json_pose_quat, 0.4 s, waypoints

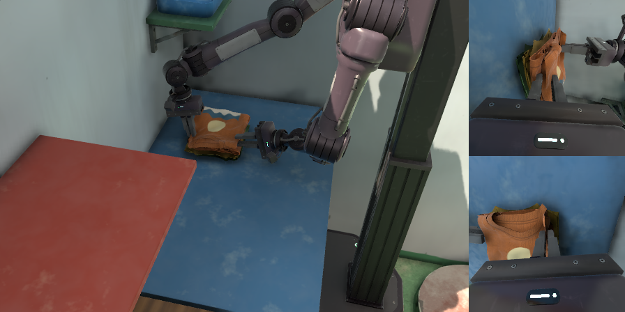R 545 -15 67, -23 6 -97, 97 5 -22, 3. L 385 -25 61, 93 -18 -31, 30 -10 95, 17. Base. Camera 136 1156 987, 17 -75 -64, -97 -24 2
{"right": {"position": [0.545, -0.015, 0.067], "rotation": [0.102, -0.686, -0.718, 0.058], "gripper": 0.003}, "left": {"position": [0.385, -0.025, 0.061], "rotation": [0.445, 0.634, 0.504, 0.381], "gripper": 0.017}, "base": [0.000, 0.000, 0.000]}

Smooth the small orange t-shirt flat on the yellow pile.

{"right": {"position": [0.544, -0.015, 0.066], "rotation": [0.103, -0.686, -0.718, 0.059], "gripper": 0.000}, "left": {"position": [0.383, -0.024, 0.061], "rotation": [0.446, 0.634, 0.504, 0.382]}}
